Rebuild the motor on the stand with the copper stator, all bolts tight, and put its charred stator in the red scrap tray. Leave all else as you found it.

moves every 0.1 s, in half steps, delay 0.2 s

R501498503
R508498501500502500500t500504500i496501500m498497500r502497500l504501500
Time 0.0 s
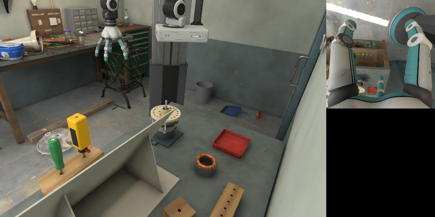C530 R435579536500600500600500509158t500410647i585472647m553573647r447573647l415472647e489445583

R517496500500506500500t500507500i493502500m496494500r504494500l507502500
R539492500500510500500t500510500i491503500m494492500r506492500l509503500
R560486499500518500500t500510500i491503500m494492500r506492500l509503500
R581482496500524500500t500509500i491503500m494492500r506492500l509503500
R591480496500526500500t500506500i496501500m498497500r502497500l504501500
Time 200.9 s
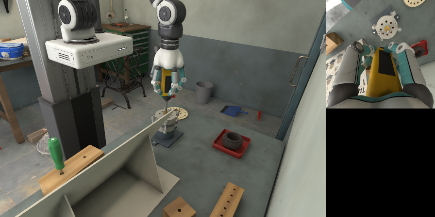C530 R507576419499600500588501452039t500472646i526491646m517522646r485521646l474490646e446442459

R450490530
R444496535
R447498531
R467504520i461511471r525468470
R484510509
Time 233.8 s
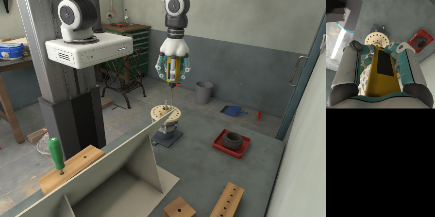C530 R513573440499600500551501414040t500470646i526492644m516521645r485523645l472491645e445441467

R496512499
R496512500
R496518500
R496524499
R496524499i467511476m478471475r521470475l537512474
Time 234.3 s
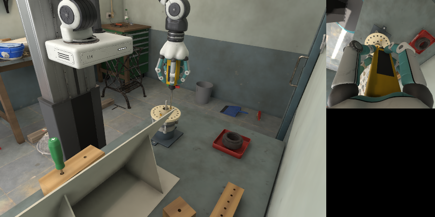C530 R513575440499600500551501414040t500470646i526492644m516521645r485523645l472491645e446441466

hold
hold
hold
hold
hold
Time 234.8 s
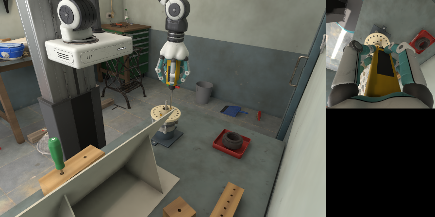C530 R513575440499600500551501414040t500470646i526492644m516521645r484522645l472490645e447441466

hold
hold
hold
hold
hold
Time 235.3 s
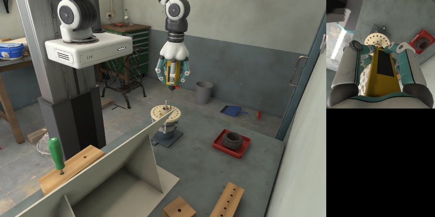C530 R513576440499600501551501414040t500470646i526492644m516521645r484522645l472490645e447441466

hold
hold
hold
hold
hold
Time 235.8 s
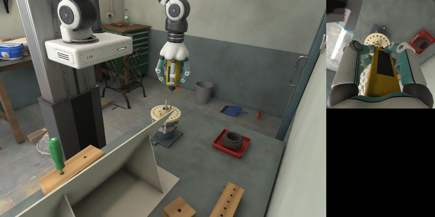C530 R513576440499600501551501414040t500470646i526492644m516521645r484522645l472490645e447441466

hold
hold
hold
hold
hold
